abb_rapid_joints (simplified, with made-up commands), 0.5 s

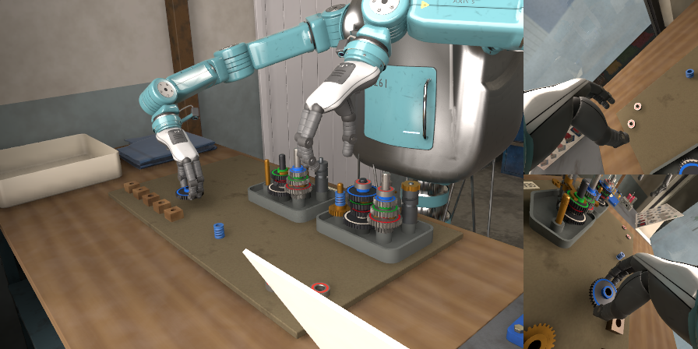R joints 81 34 -79 56 112 -66 -69, 601 -211 856, 0 0 -100, 17 99 0, 52, tips 15 10 125, 24 77 126, 6 78 125. L joints 101 46 -85 107 60 -78 63, 568 190 1013, 0 0 -100, -100 1 0, 63, tips 15 -8 124, 24 -85 125, 7 -85 125. Torso joints 271. Base. Camera 1048 652 1227, -57 -75 -34, -78 62 -6
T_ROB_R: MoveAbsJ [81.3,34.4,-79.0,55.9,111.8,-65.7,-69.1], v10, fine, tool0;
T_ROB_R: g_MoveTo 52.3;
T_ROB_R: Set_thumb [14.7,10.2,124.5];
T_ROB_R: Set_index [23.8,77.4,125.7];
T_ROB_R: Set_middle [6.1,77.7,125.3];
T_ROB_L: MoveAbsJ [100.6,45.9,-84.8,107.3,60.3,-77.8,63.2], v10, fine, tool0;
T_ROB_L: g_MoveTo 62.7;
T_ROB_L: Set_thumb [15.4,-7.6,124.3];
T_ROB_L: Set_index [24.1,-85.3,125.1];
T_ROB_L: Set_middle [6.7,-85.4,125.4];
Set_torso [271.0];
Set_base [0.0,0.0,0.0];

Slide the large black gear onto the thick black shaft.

T_ROB_R: MoveAbsJ [90.7,47.4,-88.6,96.7,92.7,-50.1,-14.9], v400, fine, tool0;
T_ROB_R: g_MoveTo 37.9;
T_ROB_R: Set_thumb [15.2,24.3,123.5];
T_ROB_R: Set_index [23.0,70.0,124.8];
T_ROB_R: Set_middle [6.1,70.1,123.5];
T_ROB_L: MoveAbsJ [100.6,45.9,-84.8,107.4,60.3,-77.8,63.2], v10, fine, tool0;
T_ROB_L: g_MoveTo 63.3;
T_ROB_L: Set_thumb [15.4,-7.9,124.3];
T_ROB_L: Set_index [24.0,-85.5,125.1];
T_ROB_L: Set_middle [6.6,-85.6,125.5];
